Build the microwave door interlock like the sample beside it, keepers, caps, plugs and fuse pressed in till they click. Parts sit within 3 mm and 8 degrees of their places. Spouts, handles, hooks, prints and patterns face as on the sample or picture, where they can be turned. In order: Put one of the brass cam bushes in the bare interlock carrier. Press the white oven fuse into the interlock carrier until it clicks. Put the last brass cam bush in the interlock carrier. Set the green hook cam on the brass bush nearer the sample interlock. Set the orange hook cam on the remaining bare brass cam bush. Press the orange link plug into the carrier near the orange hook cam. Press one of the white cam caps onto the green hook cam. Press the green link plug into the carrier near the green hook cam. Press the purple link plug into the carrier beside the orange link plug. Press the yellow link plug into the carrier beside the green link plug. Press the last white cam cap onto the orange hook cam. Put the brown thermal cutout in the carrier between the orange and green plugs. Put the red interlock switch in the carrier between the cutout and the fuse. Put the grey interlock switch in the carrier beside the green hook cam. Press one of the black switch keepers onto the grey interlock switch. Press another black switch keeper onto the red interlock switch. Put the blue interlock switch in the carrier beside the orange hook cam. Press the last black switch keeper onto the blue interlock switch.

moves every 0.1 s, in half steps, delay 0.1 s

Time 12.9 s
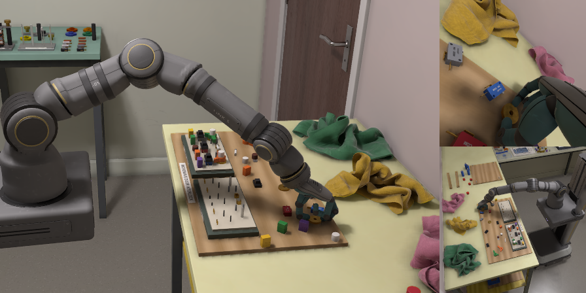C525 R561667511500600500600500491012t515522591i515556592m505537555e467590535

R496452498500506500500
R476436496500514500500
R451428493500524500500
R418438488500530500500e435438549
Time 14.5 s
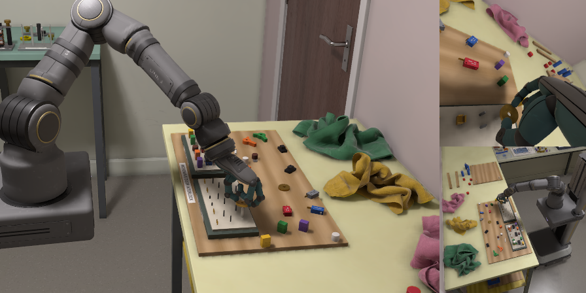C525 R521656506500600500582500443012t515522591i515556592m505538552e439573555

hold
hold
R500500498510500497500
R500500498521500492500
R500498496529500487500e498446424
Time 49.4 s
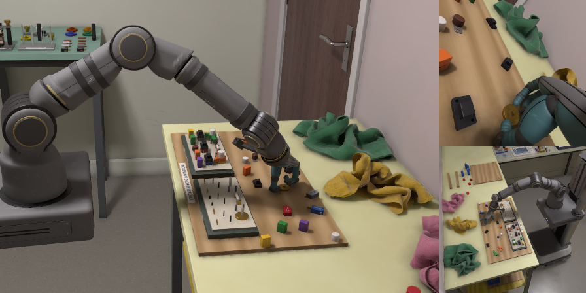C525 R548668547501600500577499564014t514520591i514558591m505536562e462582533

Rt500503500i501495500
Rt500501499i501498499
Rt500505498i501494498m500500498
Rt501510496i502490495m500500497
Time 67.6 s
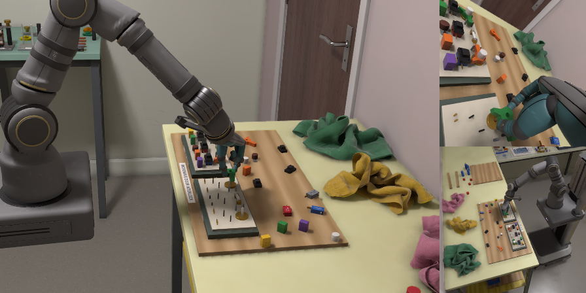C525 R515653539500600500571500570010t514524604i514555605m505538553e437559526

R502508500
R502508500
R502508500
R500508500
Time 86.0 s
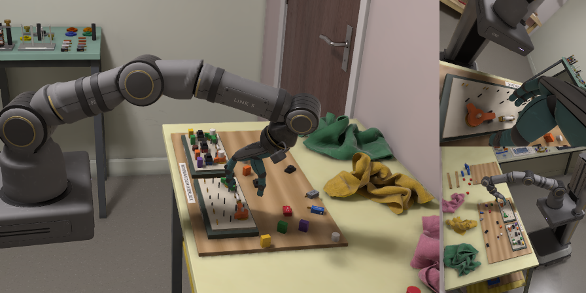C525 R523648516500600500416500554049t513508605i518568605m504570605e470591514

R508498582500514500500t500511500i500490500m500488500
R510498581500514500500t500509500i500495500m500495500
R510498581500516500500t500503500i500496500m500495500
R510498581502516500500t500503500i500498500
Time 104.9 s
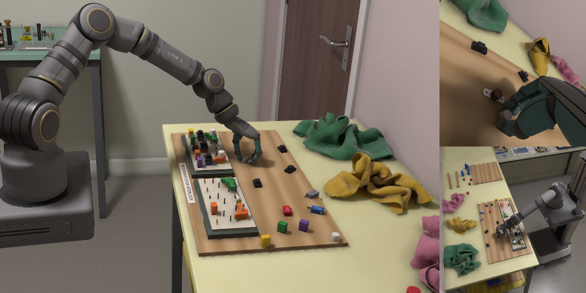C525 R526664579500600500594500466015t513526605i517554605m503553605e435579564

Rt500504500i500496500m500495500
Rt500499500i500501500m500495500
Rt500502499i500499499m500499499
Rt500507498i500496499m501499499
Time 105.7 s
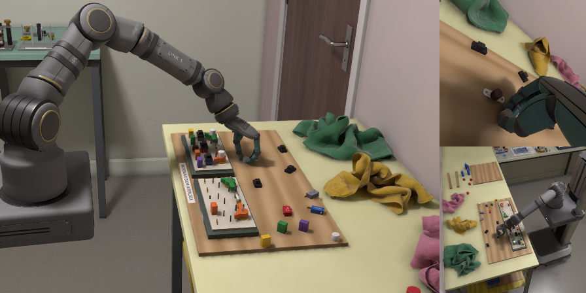C525 R526664579500600500594500466009t513529604i518552605m504550605e435579564

hold
Rt501508498i500495498
hold
Ri499495498
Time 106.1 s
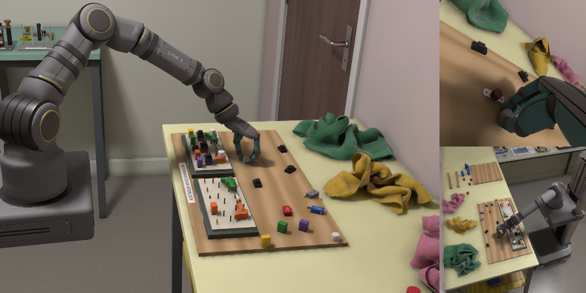C525 R526664579500600500594500466008t513529604i518551605m503549605e435579564

R500494498
R500488498i499494498
R500474498t501509497
R502460498
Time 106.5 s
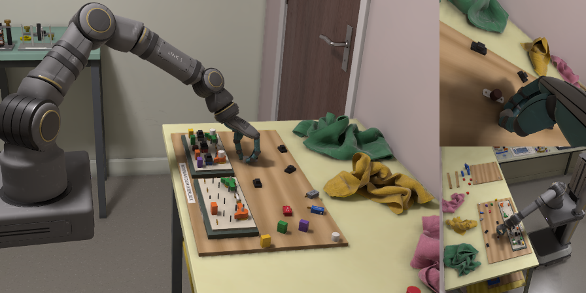C525 R526663579500600500594500466008t513529604i517551605m503549605e434578564

R500438496500496500500
R497424486500492500500
R487430453500484500500
R480450420500476500500
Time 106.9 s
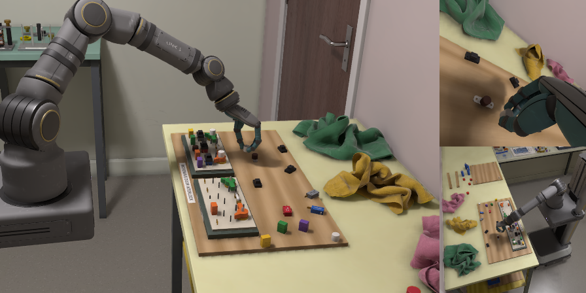C525 R525652578500600500595500469008t513529604i517551605m503549605e432571558

R473472394500470500500
R470486386500468500500t500509497i500493498m500497498
R468498387500468500500
R469504389500470500500
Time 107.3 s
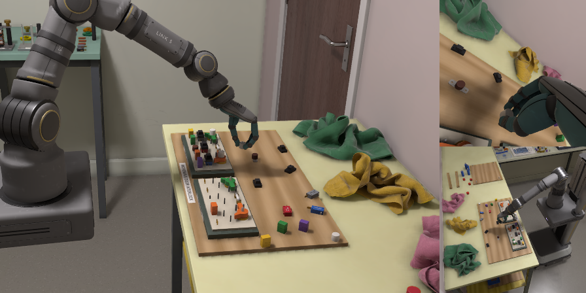C525 R521647560500600501599500486008t513529604i518551605m503549605e428560542

R472512400498468500500
R475518416500468502500
R484524439500468502500
R492524459500470500500
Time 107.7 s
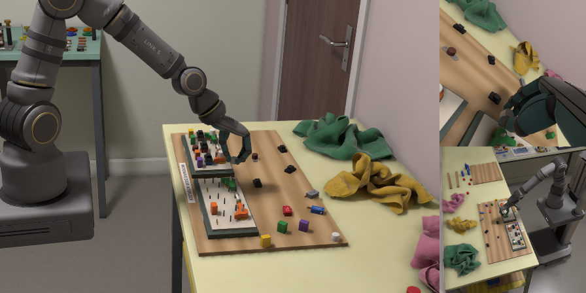C525 R516650543500600501600500505008t513529604i518551605m503549605e428555527

R498516476498480498500
hold
R500502498500496500500
hold
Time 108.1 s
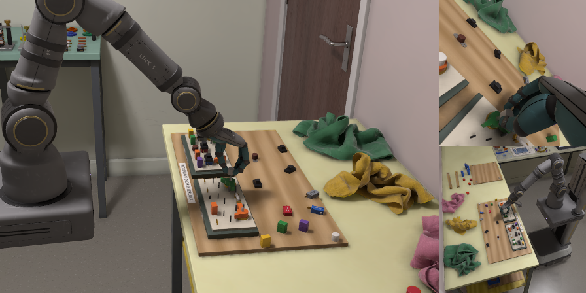C525 R515652539501600500599499517008t513529604i518551605m503549605e430555523

hold
hold
R500502500
R500506500
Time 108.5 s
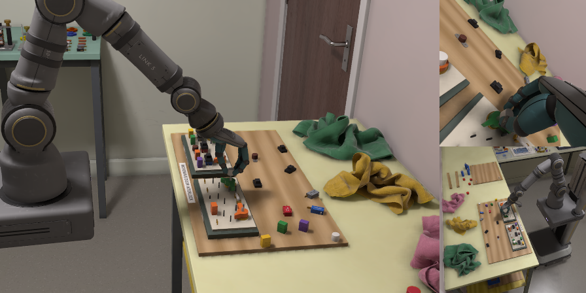C525 R515652539500600500599500517008t513529604i518551605m503549605e430555522

R500510500
R500510500
R500508500
R502508500
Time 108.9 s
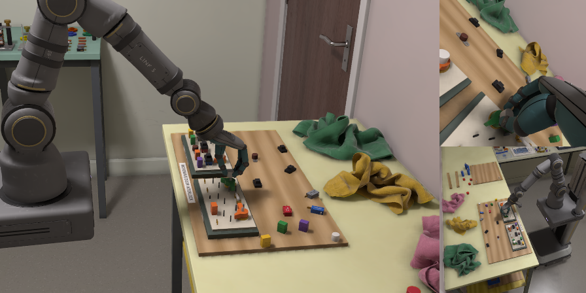C525 R515654540500600500599500517008t513529604i518551605m503549605e431556523

hold
hold
hold
hold
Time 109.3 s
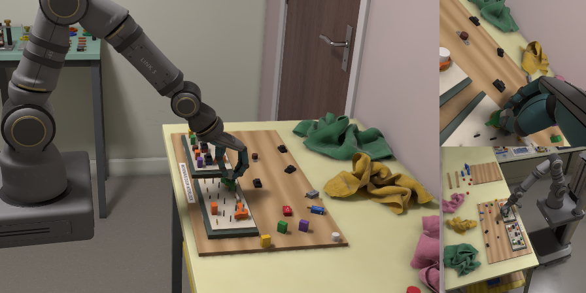C525 R515655540500600500599500517008t513529604i518551605m503549605e432556523

hold
R500502498
R500504498
hold
R500504500
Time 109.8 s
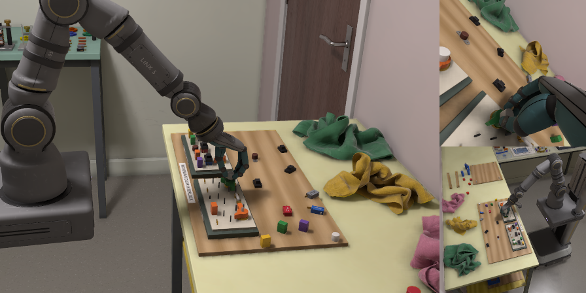C525 R515655540500600500599500517008t513529604i518551605m503549605e432556523

hold
hold
hold
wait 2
Rt500504499i500496499m500499500
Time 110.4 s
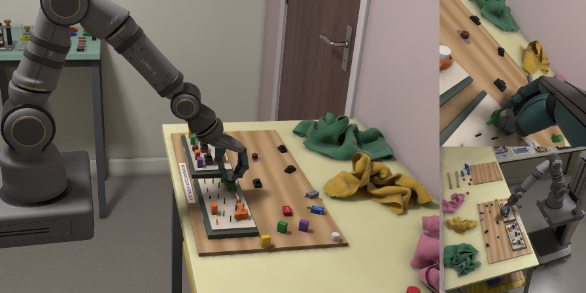C525 R515656540500600500599500517008t513530604i518551605m503549605e432556523

Rt500499500i500499500m500499500
Ri500501500m500501500
Rt500499500i500502500m500502500
Rt500498500i500502500m500503500
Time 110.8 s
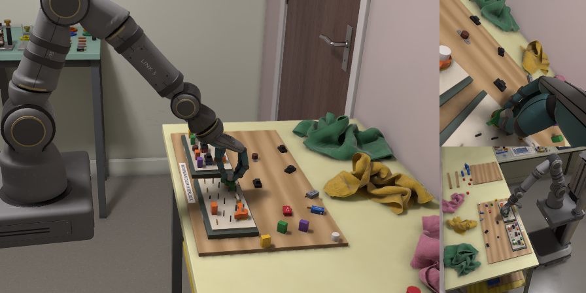C525 R515656540500600500599500517011t513528604i518553605m503550605e432556523

Rt500497500i500503500m500503500
Ri500503500m500503500
Rt500497500i500501500m500503500
hold
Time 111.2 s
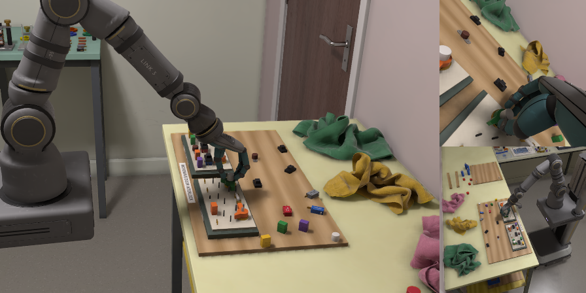C525 R515656540500600500599500517018t513524604i518556605m503554605e432556523

hold
Rt500499500
hold
R502490498i500501500
R506476499
R506470499
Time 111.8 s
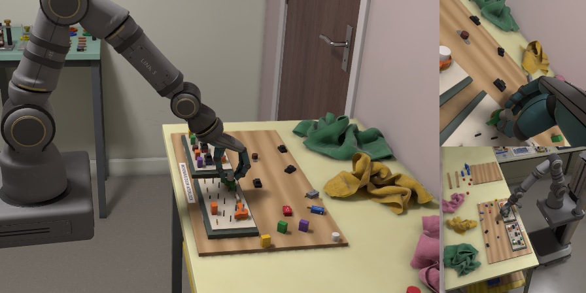C525 R515654540500600500599500517020t513523604i518556605m503555605e431556523

Rm501501500
hold
hold
hold
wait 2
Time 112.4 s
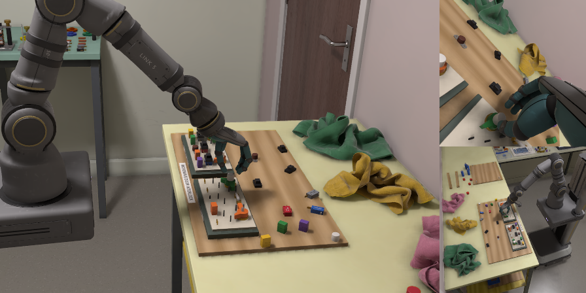C525 R516652540500600500599500517020t513523604i518556605m504556605e430555523

R502500500
hold
hold
R500500500
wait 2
Rt500502500i499497500m500498500
Rt500505500i499495500m500495500
Ri500494500
R502502500t500504500i500494500m500495500
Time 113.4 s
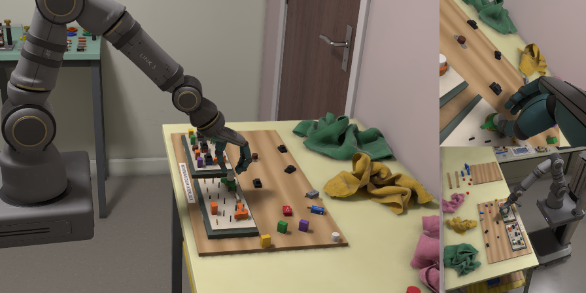C525 R515652540500600500599500517014t513526604i517553606m504553605e430555523

Rt500504500i500494500m500495500
Rt500504500i500494500m500495500
Rt500504500i500494500m500495500
Rt500504500i500495499m500495500
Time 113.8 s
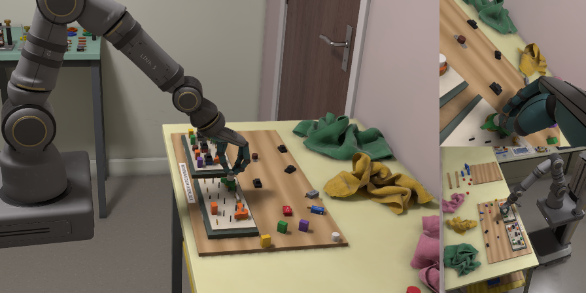C525 R516652540500600500599500517003t513531604i518546606m504547605e430556523

Rt500504500i500496499m500495500
Rt500504500
Rt500502499i500498499m500499499
Rt501508497i499494498m500498499
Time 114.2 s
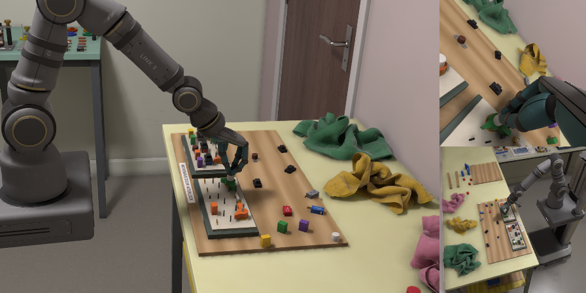C525 R516652540500600500599500517000t513534605i518543605m504542605e430556523

R500502498t501508497i499494498m500498499
R500504498t500504499i500497499m500499500
R500508500
R500510500i500497499
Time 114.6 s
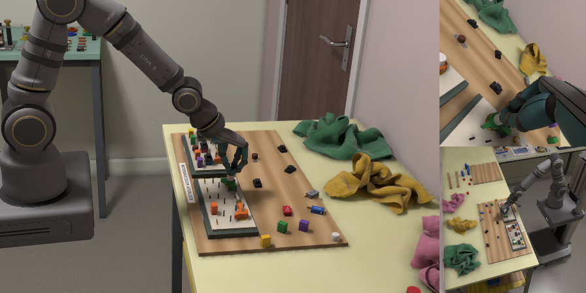C525 R515653540500600500599500517000t512534604i518542605m504542605e431556523

R500510500
R500514500t501510497i499493498m500498499
R500518500t502516493i498489495m500496497
R502522500t503518493i498488495m500495498
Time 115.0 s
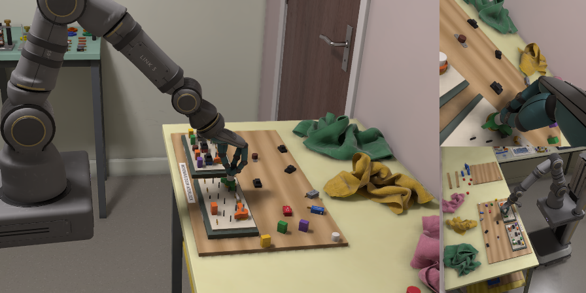C525 R515653540501600500599499517000t511535604i517540605m504541604e431556523

R502522500m500495498
R502526498m500496498
R504528500t503512496i498497498m500498499
R504528500t502510496i497499499
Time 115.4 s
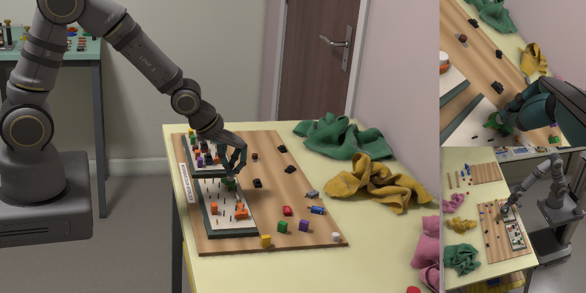C525 R515653540501600500599499517000t511536604i519537604m503540604e432556523

Rt502510497m500499500
R504522500t503511496i499496498
R502516498t503516494i499493497m500497499
R502510498t503515495i499494498m500498499
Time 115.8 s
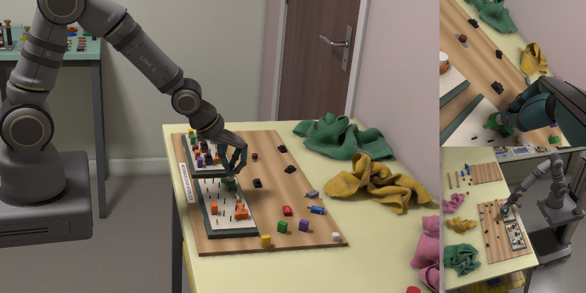C525 R515653540500600500599500517000t511535604i517538604m503539604e432556523

R502502498t503513496i499496498
R502496498
R502492498t504513495
R502492500t504514495i500492497
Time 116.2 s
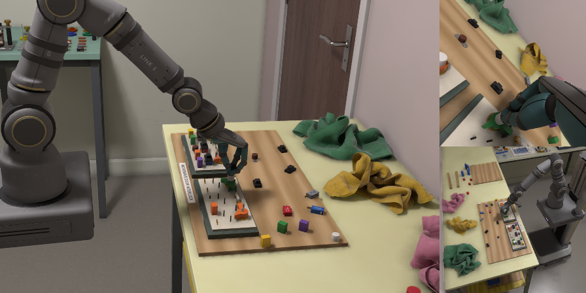C525 R515653540500600500599500517000t510536604i517540605m503541605e430556523

Rt504514494m501496498
Rt504513495m501496498
Rt503508497i499495498m501498499
Rt503507498
Rt503508497
Rt503507498i500496499
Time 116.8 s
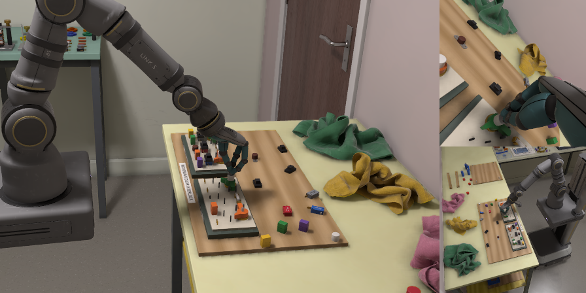C525 R515652540500600500599500517000t510536604i517540605m503542605e430555523

Rt502502499i501500500m500499500
Rt502501499i501501500m500499500
hold
Rt501503498i500499499m500499499
R500502498t501503499
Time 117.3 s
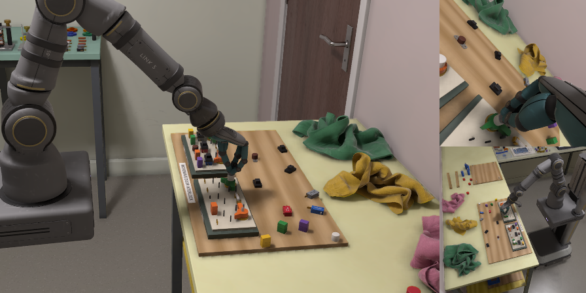C525 R515652540500600500599500517000t511535604i519542605m503541605e430555523

R500506498
R500510498
R502512500t501503499
R502512500
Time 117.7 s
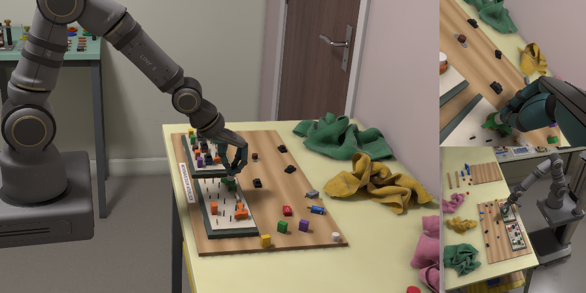C525 R515653540501600500599499517000t511536604i519542605m503541605e431556523

R500514500t502509497i499495498m500497499
R500518500t503515494i498491496m500495498
R500522500t503517493i498490496
R502526500t503518493i498490496m501496498
